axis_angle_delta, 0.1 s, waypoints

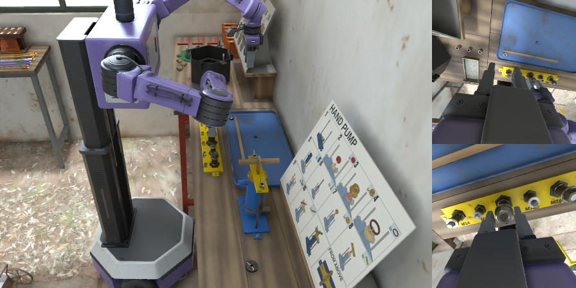R 339 -19 74, 0 0 -100, 0 -100 0, 41. L 486 187 270, 0 0 -100, 9 -100 0, 36. Base. Camera 339 -1198 931, 1 79 -62, 100 0 2

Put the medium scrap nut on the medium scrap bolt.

right position: 1.7 -1.3 2.8; rotation: -0.15 -0.19 0.97 0.2
left position: 0.0 0.0 -0.1; rotation: 0.23 -0.32 -0.92 0.4
base: 0.0 0.0 0.0
